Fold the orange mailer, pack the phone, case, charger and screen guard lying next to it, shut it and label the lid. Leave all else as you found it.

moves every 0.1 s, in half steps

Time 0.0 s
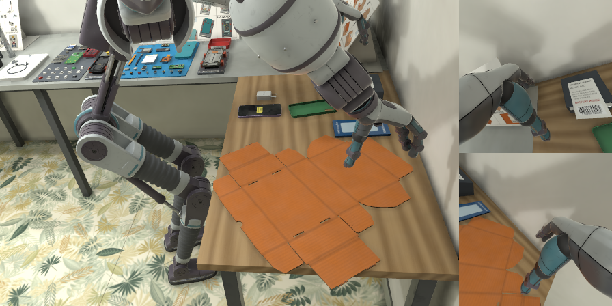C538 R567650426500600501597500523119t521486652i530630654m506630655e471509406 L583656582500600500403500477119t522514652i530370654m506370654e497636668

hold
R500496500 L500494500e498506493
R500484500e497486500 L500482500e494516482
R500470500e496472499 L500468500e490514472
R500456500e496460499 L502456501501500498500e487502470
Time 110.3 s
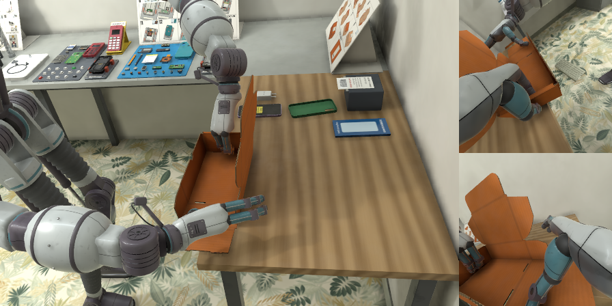C538 R476685426530552580595472482119t513456629i530659630m505660632e327655412 L476688494502599516515484598003t520458652i525435653m506433651e436592604

R480508480500498516500t509499500
R479510482500498516500t505500501
R479510482500498518500
R479510484500498518500 L500514503499500502500
R478510483499498520500
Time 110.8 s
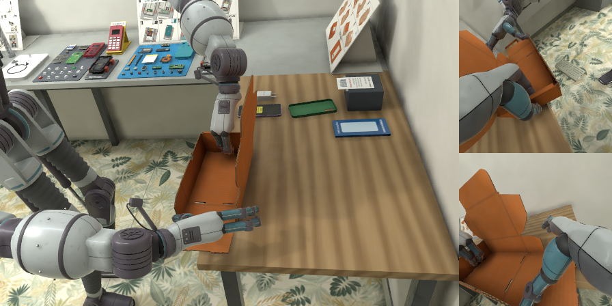C538 R471686421521556580598486484119t521455630i530659630m505661632e324651403 L476688494502599516515484598003t520458652i525435653m506433651e435592604

R475512489500498518500
R474512493500498516500 Lt506468487m500507497
R471516506501500511500 L500516503
R470514516
R473514525 L500516503497498500500
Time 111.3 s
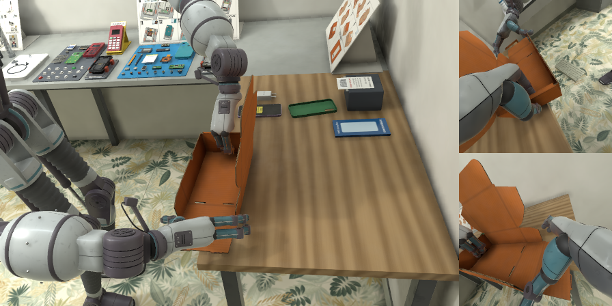C538 R464689421514558580599497485119t521455630i530659630m505661632e319649399 L476688494502599515515485598003t521458652i525435653m506434651e435592605

R479512527500498500500
R491508529
R499506528499496502500
R504504530
R506502529500496500500
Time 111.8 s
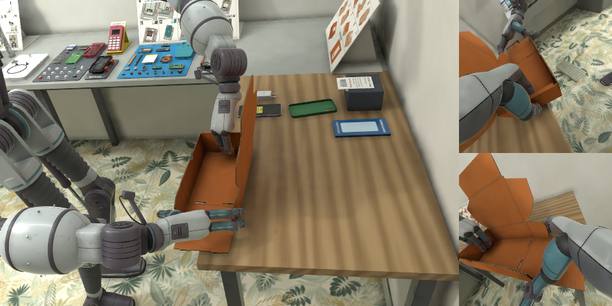C538 R461690428513558580599497486119t521455630i530660630m505661632e317650401 L476688494502599514514486598003t520458652i525435653m506433651e435592605

R504502522i500500501
hold
hold
hold
Rm500497503
R503500500500502500500m500493506
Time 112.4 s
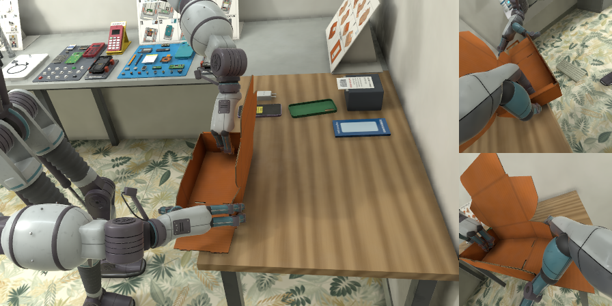C538 R461690431512558580599497487119t521455630i530661630m505660632e317650402 L476688494502599514514486598003t520458652i525435653m506433651e435592605

R506498500500504500500m500490509
R506498500500506500500m500489510 Lt507469487i503521491m500507496
R506498500m500489509
R504498498499506502500m500489508
R504496498t500501500i500498501m500498501
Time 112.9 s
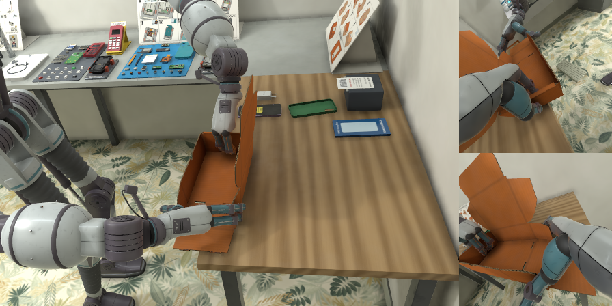C538 R463689431515558580599497483119t521455630i530660631m505645646e317651403 L477688494502599514514486598003t524458652i532435654m506434651e435592605

R503498500500504500500t500509507i500493505m500499499
R503496500500504500500t500518512i500487507m500496498
R504496498500506500500t501524515i499483508m500490501
R504496498500506500500i500487506m500490502
R504498498t501514507i500488506m500488504 Li496521489
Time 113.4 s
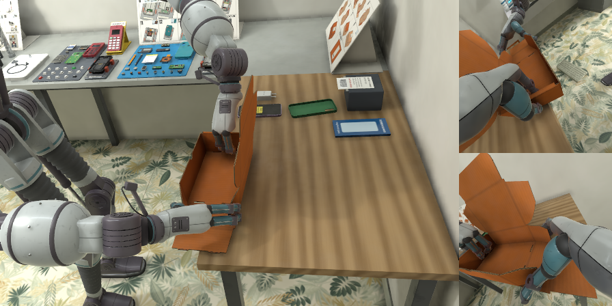C538 R463688430518558579598497479119t522477644i529643640m505637646e315651404 L477688494502599514514486598003t524458652i533435654m505433651e435592605

R504498498500504500500t500510504i500491505m500490504
R504496498500504500500t499508503i500491505m501491504
Rt499510503i500490505m501490504
Rt500513503i500489506m500490504
Rt500515503i500485508m500486505
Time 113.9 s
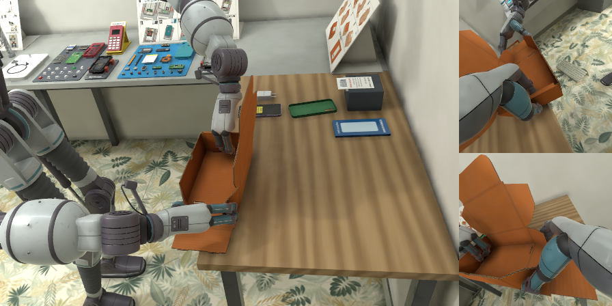C538 R464687430520558579597497477114t521491651i529629648m506623652e315651404 L477688494502599514514486598003t522458652i530435654m505433651e435592605

Rt500520503i500483508m500487503
Rt500520502i500483506m500492501 Li499521490m501508496
Rt500518505i500484506m500491499
Rt501509503i500490503m500485498
Rt501504500i500492500m500489499
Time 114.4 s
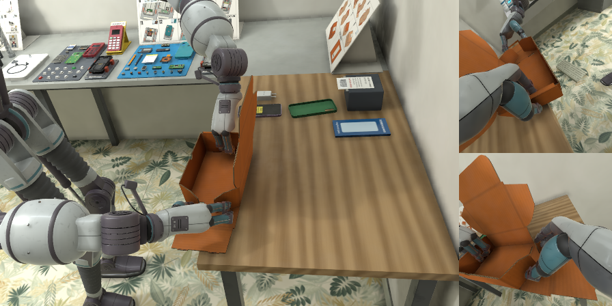C538 R464687430520558579597497477073t520513656i529610658m506604654e315651404 L477688494502599514514486598003t522458652i529435654m506433651e435592605

Rt501495498i501499498m500497500
Rt501491498i501505498m500503501
Rt501494499i501503498m500501500
Rm500499500
Rt501499500i500500499
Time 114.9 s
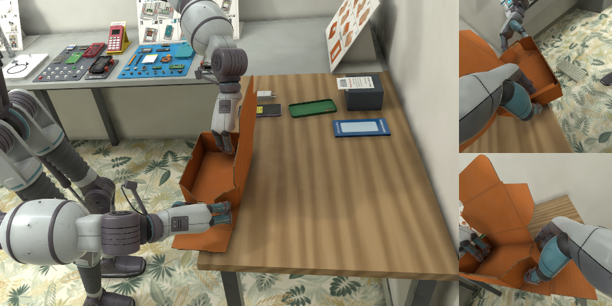C538 R464687430520558579597497477079t521506654i530611655m506600654e315651404 L477688494502599514514486598003t522458652i529435654m506433651e435592605

Rm500498500
R502502504i500499500m500499500
R501500514t500501500i500499500
R500498527t500501500m500501500
R501498535 Lt506469488m501509496
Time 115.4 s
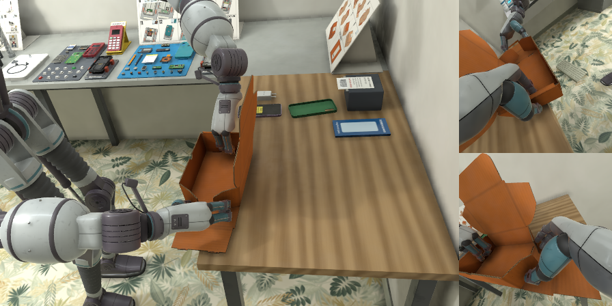C538 R464687432520558579597497477079t520506654i529611654m506599654e315651405 L477688494502599514514486598003t522458652i529435654m506433651e435592605

R504500538i501500500
R508502539500498500500
R510502540
R510502540500498500500t504501500 L496516502
R508502539502498501500t504500500
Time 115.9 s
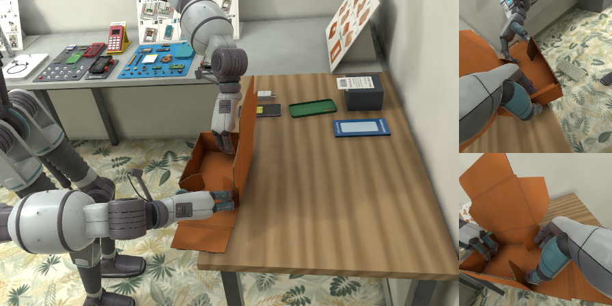C538 R465687441519558579598497479077t519508654i530611654m506600654e316653408 L477688494502599514514486598003t523458652i529435654m506434651e435592605

R507502538t504499500i500501500
R507502535500498500500t503498500
R506502524t502497500
hold
Rt500497500
